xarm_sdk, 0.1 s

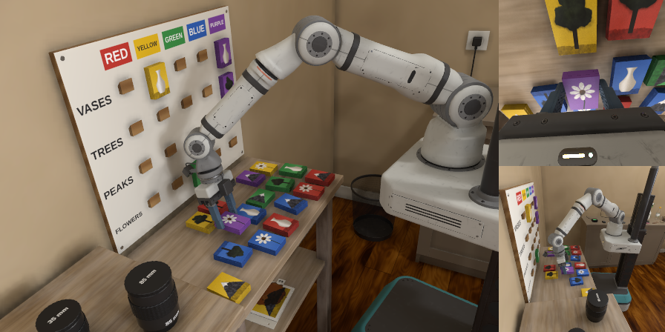R 473 454 809, -24 -4 -97, 18 -98 -1, 55. Camera -200 1028 1436, 62 -63 -47, -74 -66 -9
arm.set_servo_cartesian([472.9, 454.5, 809.0, -179.7, 13.8, 10.6])
arm.set_gripper_position(428)

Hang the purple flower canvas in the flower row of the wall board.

arm.set_servo_cartesian([489.0, 430.6, 828.5, -175.9, 6.1, 11.0])
arm.set_gripper_position(421)
